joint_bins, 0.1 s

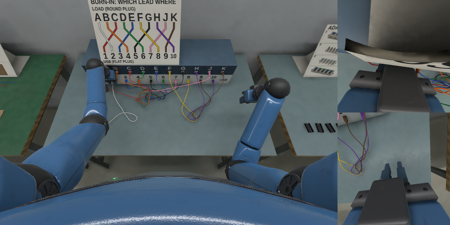R joints 24 9 118 9 -106 -20, 502 -367 161, 38 0 -93, 0 -100 0, 21. L joints 13 34 59 5 -73 -14, 703 338 57, 37 -1 -93, 0 -100 1, 26. Torso joints 696. Base. Head 0 62. Camera 94 0 803, 47 0 -88, 0 -100 0

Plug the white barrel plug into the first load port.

128 128 128 128 128 128 56 131 126 135 129 122 126 76 128 128 128 128 128 128
